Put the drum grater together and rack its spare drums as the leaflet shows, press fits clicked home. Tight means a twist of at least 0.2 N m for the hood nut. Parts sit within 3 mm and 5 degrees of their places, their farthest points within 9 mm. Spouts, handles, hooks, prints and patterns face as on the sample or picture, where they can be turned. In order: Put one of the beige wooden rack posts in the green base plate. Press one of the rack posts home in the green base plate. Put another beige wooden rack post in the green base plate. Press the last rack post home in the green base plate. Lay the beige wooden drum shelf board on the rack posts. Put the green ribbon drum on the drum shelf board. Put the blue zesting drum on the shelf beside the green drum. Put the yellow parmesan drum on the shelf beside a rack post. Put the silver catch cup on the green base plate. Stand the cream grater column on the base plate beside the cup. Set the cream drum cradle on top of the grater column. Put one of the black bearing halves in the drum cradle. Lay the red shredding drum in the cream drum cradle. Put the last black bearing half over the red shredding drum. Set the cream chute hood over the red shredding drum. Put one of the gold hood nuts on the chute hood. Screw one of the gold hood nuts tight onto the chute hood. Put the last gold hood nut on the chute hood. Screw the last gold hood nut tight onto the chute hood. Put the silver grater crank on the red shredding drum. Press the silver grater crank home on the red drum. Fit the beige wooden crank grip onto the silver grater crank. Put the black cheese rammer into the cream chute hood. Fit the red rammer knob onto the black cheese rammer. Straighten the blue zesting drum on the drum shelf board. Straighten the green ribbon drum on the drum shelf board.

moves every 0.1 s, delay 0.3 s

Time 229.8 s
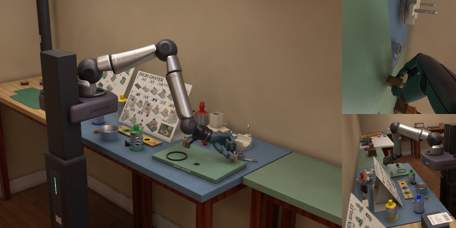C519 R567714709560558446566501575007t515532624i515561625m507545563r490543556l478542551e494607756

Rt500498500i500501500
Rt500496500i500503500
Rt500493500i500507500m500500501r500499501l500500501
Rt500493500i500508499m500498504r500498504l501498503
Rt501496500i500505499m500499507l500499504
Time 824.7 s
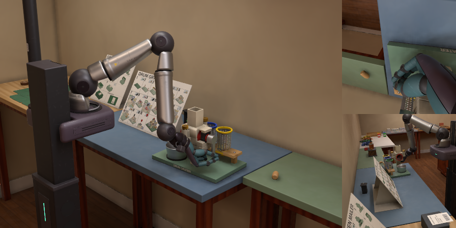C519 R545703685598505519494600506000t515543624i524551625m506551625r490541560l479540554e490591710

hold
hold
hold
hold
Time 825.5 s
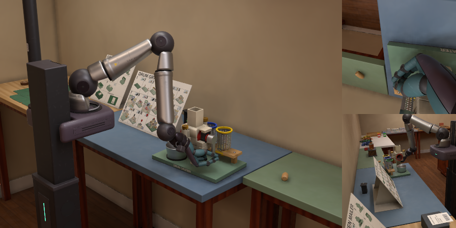C519 R545703685598505519494600506000t515543624i524551625m506551625r490541561l479540554e490591710

hold
hold
R500499496t500502500i500499500m501500500l500500501
R502499492t500496500i500505500m501505500r500500502l501499502
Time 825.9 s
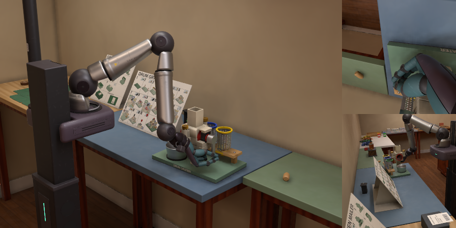C519 R545703685598505519494600506000t515543624i524551625m506551625r490541561l479540554e490591710

R505498485t500489500i501510500m500511500l500499504
R506497480t500487500i500512500m500512500l500499504
R506497481r500500502
R505497484
R503498490r500500502
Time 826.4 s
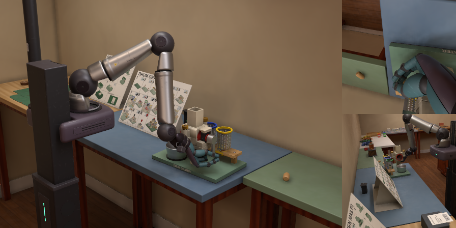C519 R546703682598505519494600506007t515536624i524558625m506558625r490541563l479539557e491591707

hold
Rr500499501
Rr500499501
hold
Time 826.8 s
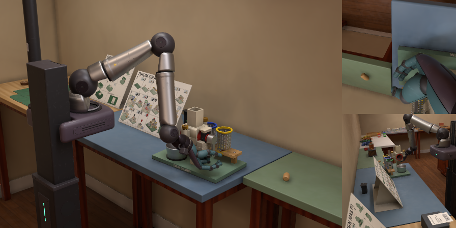C519 R548702677598505519494600506020t515529624i524564626m507564625r490541565l478539559e491592704

hold
R497495499499498500500t500488500i500512500m500512500
R496490497496496500500
R493480494493493499500
R491472492489490499500
R489464490486487499500
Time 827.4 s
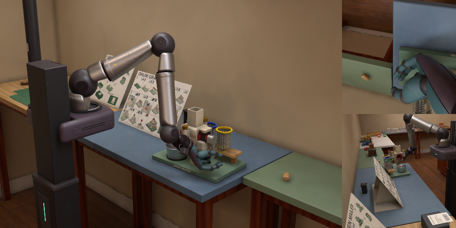C519 R548702677598505520494600505032t515524624i524570626m507570625r490540566l479539559e491591704

R488459489484484499500e478471505
R487456488484483499500e476470505
R487456488484483499500
R487455488483483498500
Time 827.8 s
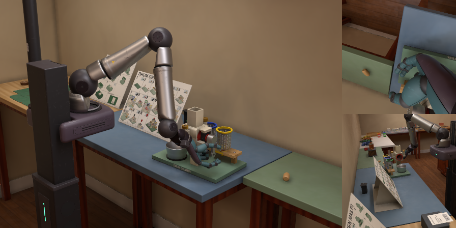C519 R545693675595507530495600492044t515517624i524576626m507576625r490540566l479539559e486583705

R487456489483484498500
R489457490483483498500
R492460494483483499500
R499467502483483499500
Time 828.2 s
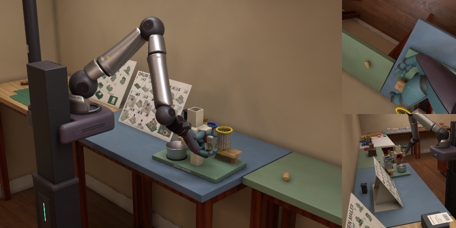C519 R541679671588514546499596473044t515517624i524576626m507576625r490540566l479539559e478573707

R507475511483483498500
R516485522483483498500
R523492530483483498500e493501524
R527496535483483499500e496504526
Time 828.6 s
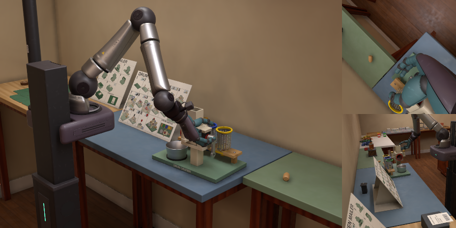C519 R539667671578523559507589456044t515517624i524576626m507576625r490540566l479539559e470565709

R529498536483483499500e498507526
R529500536483483499500e500508524
R529502534483483498500e502510523
R530503534483484498500e504512522
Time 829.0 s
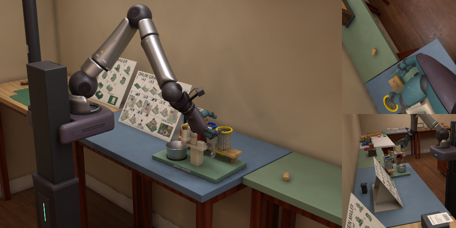C519 R546665681565534567519579442044t515517624i524576626m507576625r490540566l479539559e468566717

R530504533483484498500e506514522
R531504533484484498500e506515521
R531505532484484499500e507517521
R531505532484484499500e507519520
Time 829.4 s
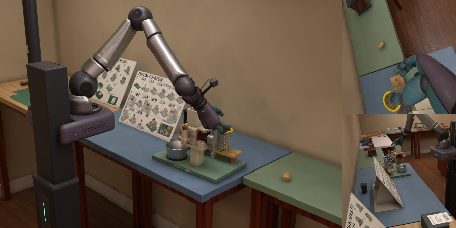C519 R556666692553547571532566432044t515517624i524576626m507576625r490540566l479539559e469570725

R530505532483484499500e507520520
R528504531484485498500e507520519
R525504528486486498500e506519517
R519502521490490499500
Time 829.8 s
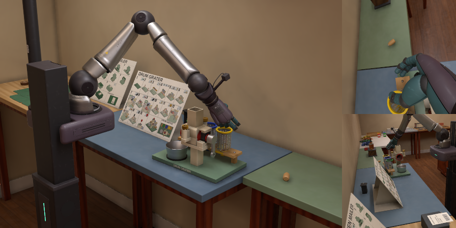C519 R566668703540560570546553428044t515517624i524576626m507576625r490540566l479539559e472576731

R513502515493493499500
hold
hold
hold
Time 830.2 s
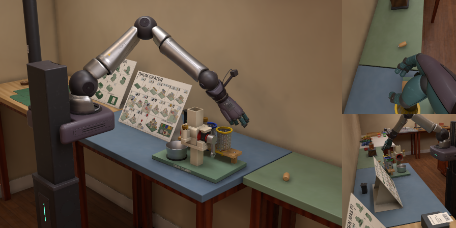C519 R574670711531569565557541429044t515517624i524576626m507576625r490540566l479539559e474581736

R499499500500500500500
hold
hold
hold
B499497500
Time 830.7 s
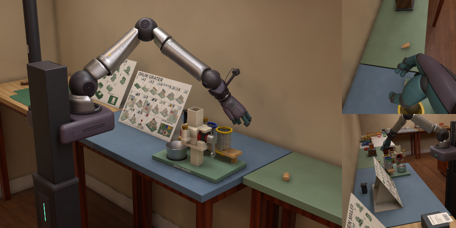C519 R575670713530571564559540429044t515517624i524576626m507576625r490540566l479539559e474581736

B496488500
B493476500
B489463500
B485452499
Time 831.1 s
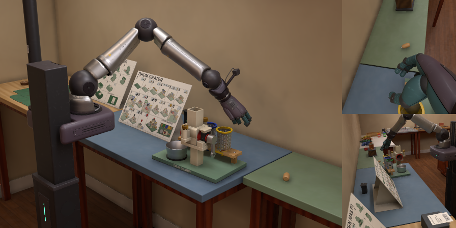C519 R575670712530571564559539429044t515517624i524576626m507576625r490540566l479539559e474581735

B483444499
B482439499
B481437500
B481439500
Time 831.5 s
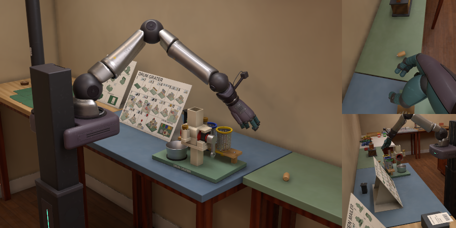C519 R584670693530571564558540429044t515517624i524576626m507576625r490540566l479539559e483581717

B482443500
B485450499
B488459499
R498499501 B491471500
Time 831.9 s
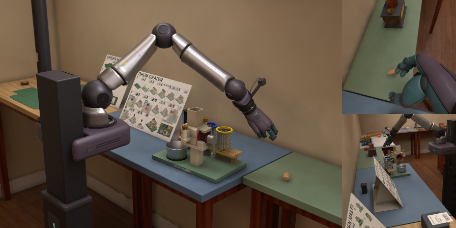C519 R597670669530571564558540429044t515517624i524576626m507576625r490540566l479539559e495581693

B495484500
hold
hold
hold
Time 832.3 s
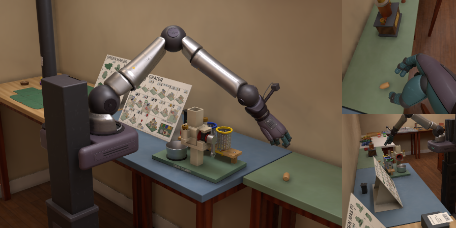C519 R603671656530571564558540429044t515517624i524576626m507576625r490540566l479539559e502581681

hold
hold
hold
hold
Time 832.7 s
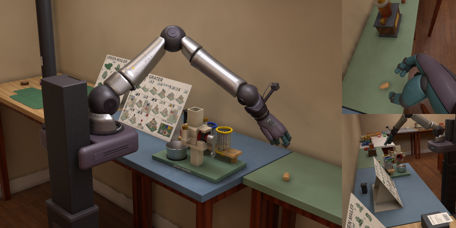C519 R603670657530571564558540429044t515517624i524576626m507576625r490540566l479539559e502581681

hold
R500502501498498500500
R502507504496496500500
R505514508492492499500
R509521512489489499500
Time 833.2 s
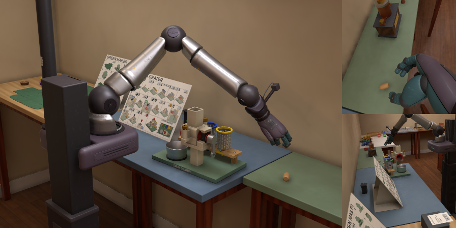C519 R603670657530571564558540429044t515517624i524576626m507576625r490540566l479539559e502581681

R511527516486486499500
R512531518484484499500
R513532519483483498500
R513532519482482498500e510533514
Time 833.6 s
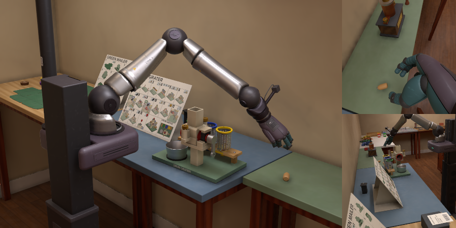C519 R605676659525576560565533431044t515517624i524576626m507576625r490540566l479539559e504586682

R513533519482482498500
R513533520482482499500
R513533520482483498500
R513533520482483498500
